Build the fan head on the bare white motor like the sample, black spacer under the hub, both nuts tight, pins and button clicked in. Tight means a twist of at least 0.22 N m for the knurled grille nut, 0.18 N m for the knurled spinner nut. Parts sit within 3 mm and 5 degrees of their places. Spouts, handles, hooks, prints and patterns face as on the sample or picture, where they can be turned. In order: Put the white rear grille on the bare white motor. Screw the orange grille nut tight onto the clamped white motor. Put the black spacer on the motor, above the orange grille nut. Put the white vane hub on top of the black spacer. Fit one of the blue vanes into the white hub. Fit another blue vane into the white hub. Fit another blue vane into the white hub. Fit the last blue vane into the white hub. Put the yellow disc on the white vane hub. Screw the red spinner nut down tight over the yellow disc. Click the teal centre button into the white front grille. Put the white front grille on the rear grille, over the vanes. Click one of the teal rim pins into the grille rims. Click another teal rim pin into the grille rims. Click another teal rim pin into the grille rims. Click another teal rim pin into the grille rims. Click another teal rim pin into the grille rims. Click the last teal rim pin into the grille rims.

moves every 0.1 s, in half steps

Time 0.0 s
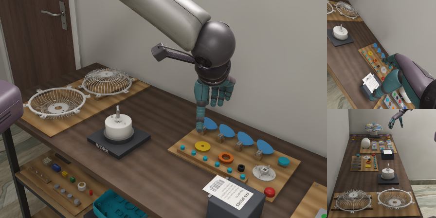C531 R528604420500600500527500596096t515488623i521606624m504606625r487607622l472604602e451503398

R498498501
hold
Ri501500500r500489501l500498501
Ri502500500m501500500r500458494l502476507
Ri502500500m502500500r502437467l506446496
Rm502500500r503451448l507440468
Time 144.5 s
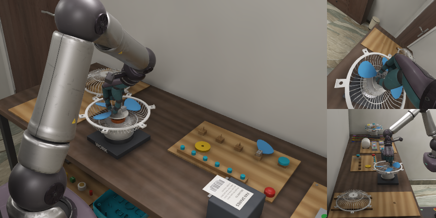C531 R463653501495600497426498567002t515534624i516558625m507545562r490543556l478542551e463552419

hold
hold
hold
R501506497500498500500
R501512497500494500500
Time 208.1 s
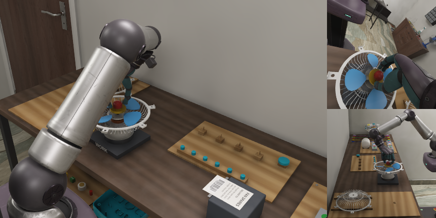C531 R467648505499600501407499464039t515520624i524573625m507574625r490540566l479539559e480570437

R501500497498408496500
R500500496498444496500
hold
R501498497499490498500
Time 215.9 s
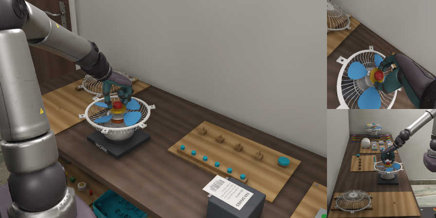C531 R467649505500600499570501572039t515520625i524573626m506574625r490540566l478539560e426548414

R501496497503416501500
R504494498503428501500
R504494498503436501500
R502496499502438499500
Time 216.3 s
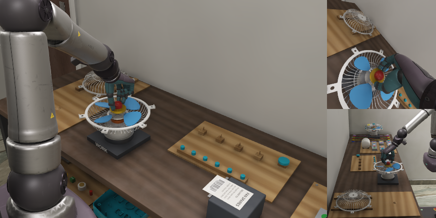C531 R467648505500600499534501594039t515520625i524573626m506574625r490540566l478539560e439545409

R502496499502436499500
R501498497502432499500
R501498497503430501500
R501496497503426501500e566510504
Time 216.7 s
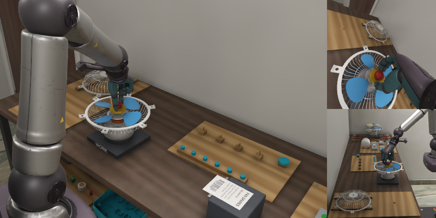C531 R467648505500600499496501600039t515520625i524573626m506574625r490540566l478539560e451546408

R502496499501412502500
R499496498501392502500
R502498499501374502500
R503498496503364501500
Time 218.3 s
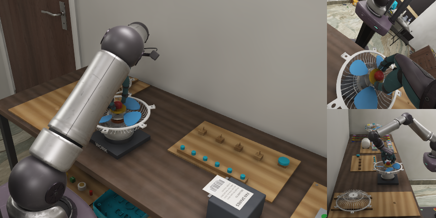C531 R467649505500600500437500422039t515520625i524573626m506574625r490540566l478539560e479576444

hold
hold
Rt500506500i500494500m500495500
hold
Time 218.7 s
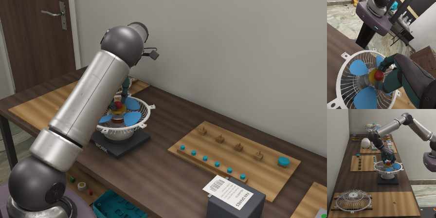C531 R467649505500600499437500422033t515523625i524570626m506571625r490540566l478539560e479576444

Rt500506500i500494500m500495500
Rt500505500i500494500m500495500
Rt500505500i500494500m500495500
Rt500500499i500498500m500495500
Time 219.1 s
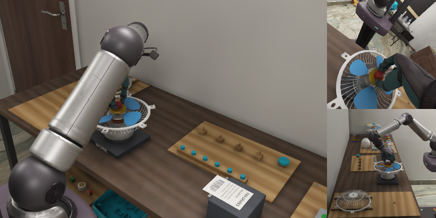C531 R467649505500600499437500422024t515526625i524565626m506566626r490540566l478539560e479576444

Rt500503499i500496499m500499500
R501500497t501513497i499493498m500496498r500500499l501501498
Rt502521494i498489496m500492496r500500497
Rt502525492i498487496m500490496l501500497
R500498496500508500500r500500497l501500497
R500498496500532500500i498487496r500500497
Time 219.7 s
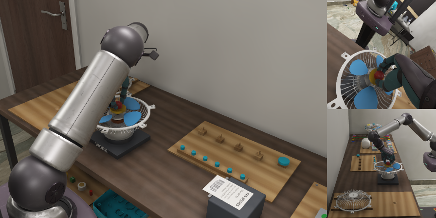C531 R467649505500600499437500422021t514528624i524564626m506564625r490540563l479539557e479576444

R500498496502562499500t503519494i498489496m499493497r500500497l501500498e508476468
R500498496502594499500t503517495i498491497m499494497r500501497l500500498
R499498498502618499500t504517495l500500498
R499496498501632502500t504519494i499490497m500493497r500501497l500500498
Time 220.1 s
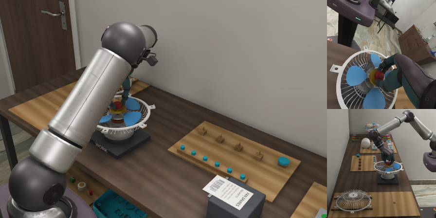C531 R467649505501600500409501458021t514528624i524564625m506564625r490541559l479539554e481570437

R499496498501636502500t504521494i499489497m500492497l500501498
R501496497501638502500t504523492i498488496m500491497r500501498
R500496496501638502500t504524492l500501499
R498496496502638499500i498487496r500501499l500501499
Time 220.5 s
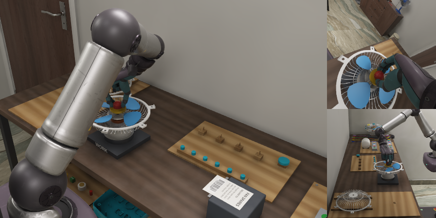C531 R467649505500600499403500526021t514528624i524564625m506564625r490542557l478540552e477559422

R499498498502638499500r500501499
R499498498502638499500
R501498497502632499500
R500498496502612499500
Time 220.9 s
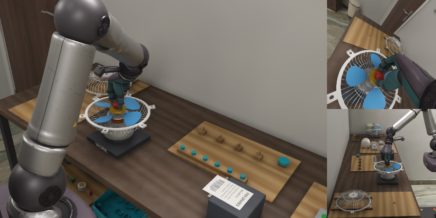C531 R467649505500600499459501591021t514528624i525563625m506564625r490542556l478541551e462549411

R500498496502590499500
R498498496502576499500
R498498496501570497500t506523492i497487496
R498498496501566497500
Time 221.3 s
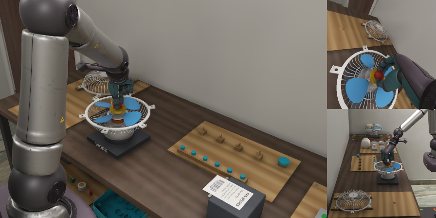C531 R467649505500600500508500600021t514528624i525564626m506564625r490542556l478541551e449545408

R499498498500564500500
R499498498500562500500e434500513
R499498498500564500500
R499498498499572498500
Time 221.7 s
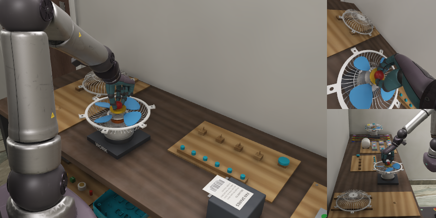C531 R467649505499600500539500592021t515528624i524564626m506564625r490542556l478541551e438545410

R499498498499580498500e425514530
R499498498498590496500
R499498498498604496500
R499496498498620496500
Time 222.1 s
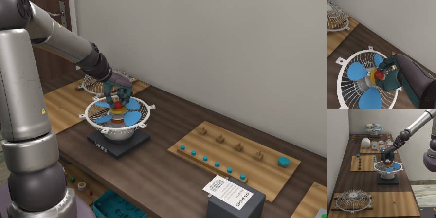C531 R467649505499600500581501559021t515528624i524564626m506564625r490542556l478541551e426548416

R499496498499632498500
R499498498499636498500
R499498498499638498500
R499498498497638499500
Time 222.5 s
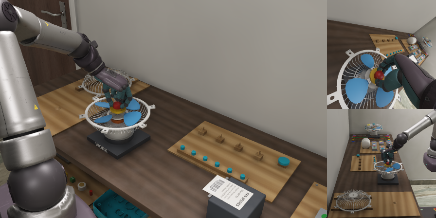C531 R467649505500600501599500487021t515528624i524564626m506564625r490542556l478541551e414557430

R499498498497638499500
R499498498498636501500
R499498498498622501500
R501498497497602504500
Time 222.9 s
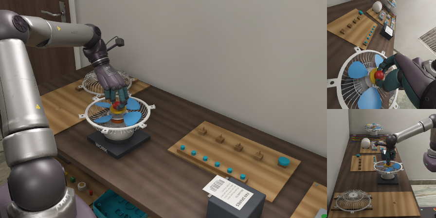C531 R467649505501600501568500427021t515528624i524564626m506564625r490542556l478541551e414570447

R501496497497568504500
hold
hold
hold
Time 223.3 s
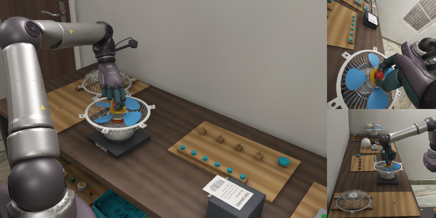C531 R467649505500600500537500407021t515528624i524564626m506564625r490542556l478541551e417575453

hold
R501496497500500500500t503519495i498489497m500493497
Rt501507499i499496499m500497499
Rt500499500i500501500m500501500
Rt500497500i500503500m500503500
Rt500496500i500505500m500505500
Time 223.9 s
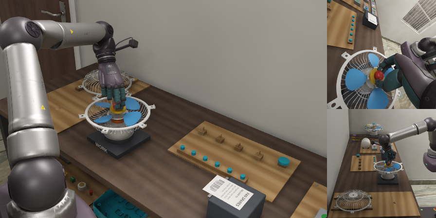C531 R467649505500600500536500407025t515526625i524566626m506566625r490542556l478541551e418575453

Rt501493500i500509500m500509500r500498503l501498502
R498500496t500495500i500507500m500506500r500498506l501498505
Ri500503500r500498506l501498505
Rr500500503
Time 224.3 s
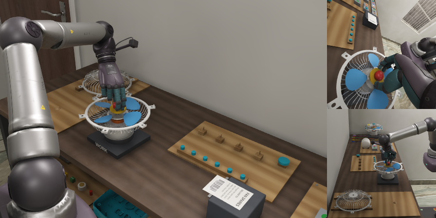C531 R467649505500600500536500407039t515520625i524574626m506573625r490540561l479539556e418575453

Rr500500502l500500502
R501498497500498500500t500501500r500500502l500500502
R501496497500476500500
R501494497500448500500r500500502l500500502
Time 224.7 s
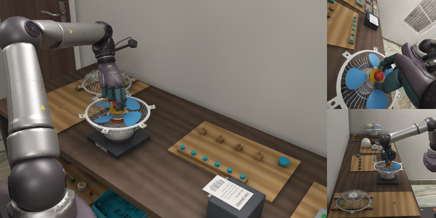C531 R467649505500600500542500409038t515520625i524573626m506573625r490540564l479539558e417575452

R500494496500414500500r500500502
R500494496500388500500
R501496497500372500500
R499496498500364500500
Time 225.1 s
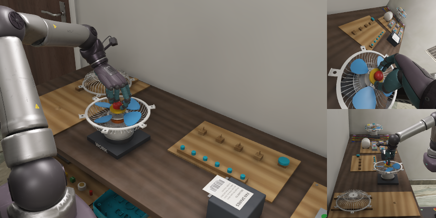C531 R467648505500600500587500451038t515521625i524573626m506573625r490540566l478539559e413566441

R499498498502362499500
R498498496502362499500
R498498496502362499500
R498498496500362500500
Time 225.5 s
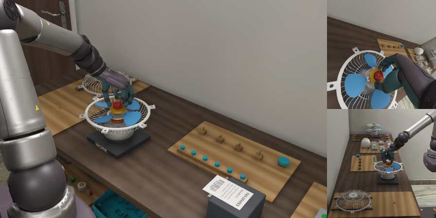C531 R467648505500600499596501528038t515521625i524573626m506573625r490540566l478539559e418553424

R498498496502374499500
R498498496502388499500
R498498496503400501500
R501496497503414501500
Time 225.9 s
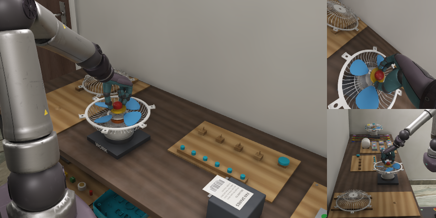C531 R466649505500600499565501576038t515521625i524573626m506573625r490540566l478539559e431546412

R504496498503426501500
R504496498502434499500
R504496498502438499500
R504496498502438499500
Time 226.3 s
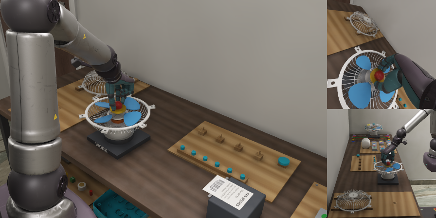C531 R467649505500600499529501596038t515521625i524573626m506573625r490540566l478539559e443545409

R504496498503436501500
R501496497501432502500
R501496497501430502500
R499496498503418501500
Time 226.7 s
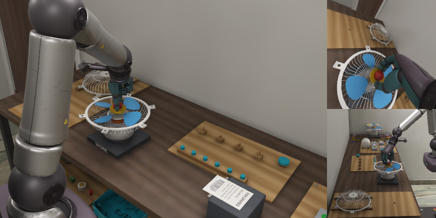C531 R467648505500600499487501599038t515521625i524573626m506573625r490540566l478539559e455546408

R501498497503398501500
R502496499503378501500
R504496498501366502500
R503498496501362502500
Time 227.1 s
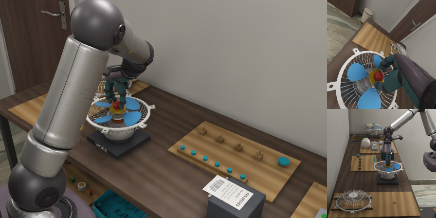C531 R466648505500600500434500575038t515521625i524573626m506573625r490540566l478539559e472552412

R503500496501362502500
R503500496500362500500
R503502496500362500500
R503502496499362498500
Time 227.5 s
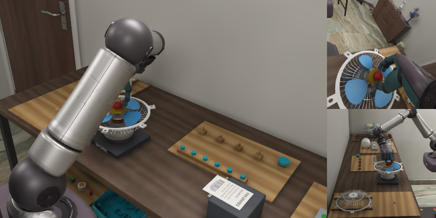C531 R467648505499600501400499496038t515521625i524573626m506573625r490540566l478539559e485565425

R503502496497362499500
R501502497496372497500
R501504497496388497500
R500506496498418496500
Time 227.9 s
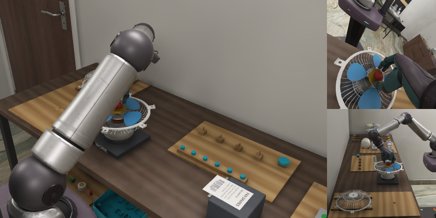C531 R467648505499600500427499432038t515521625i524573626m506573625r490540566l478539559e485576440

R500504496499452498500
hold
hold
hold
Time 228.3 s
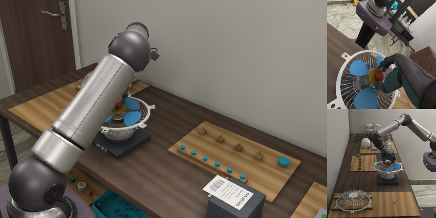C531 R467649505499600500437500422038t515521625i524573626m506573625r490540566l478539559e484578443

hold
Rt500506500i500493499m500495500
hold
Rt500505500i499493500m500495500
Rt500500499i499495500m500495500
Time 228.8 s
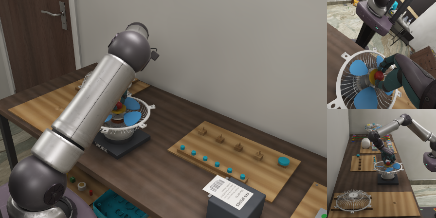C531 R467649505500600500437500422027t515525625i524567625m506568625r490540566l478539559e483578443

Ri500495500m500495500
Ri500499500m500495500
Rt500499500m500497500
Rt501508499i499495499m500497499r500500499l501500499
Rt501517496i499491497m500493496r500500497l501501498
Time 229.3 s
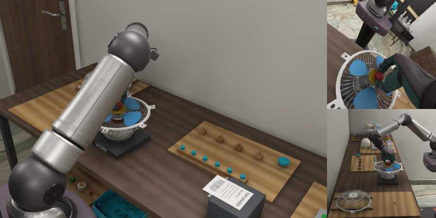C531 R467649505500600500437500422023t515525624i524563626m506564626r490540565l479539559e483578443

Rt502523494i498488496m499489495l501500497
R499498498500514500500t502521494r500500497l501500497
R499496498500540500500t502521494i498488497m500489496r500500497
R499496498500572500500t501517495i499490497m500490496r500500497l500500498
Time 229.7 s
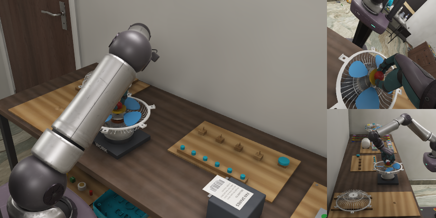C531 R467649505500600500428500431021t515527624i524563626m506564625r491540561l479539556e484578442

R499496498500602500500t501514496i499492497m500492497r500500497l500500498
R501496497500624500500i499492497r500500497l500500498e507440418
R501496497500634500500t501516496l500501498
R501496497502638499500t501518495i498490497m500491496r499501498l500501498
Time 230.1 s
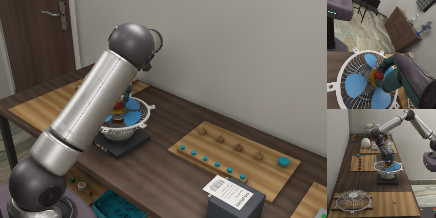C531 R467649505500600499400500492022t515526624i524562625m506564625r491540558l479540553e486569431

R501496497503638501500t502521494i498489497m499490496
R501496497503638501500m499489496l500501499
R501496497501638502500t503522493r500501499
R501496497500638500500l500501499
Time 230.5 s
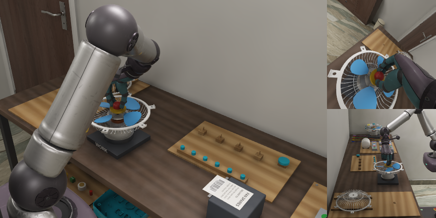C531 R467649505500600499419500558021t514527624i524562625m506563625r490541557l478541552e478556415

R503498496500638500500
R503498496501626497500i498489496r500502499
R502496495502604499500
R502496495502584499500
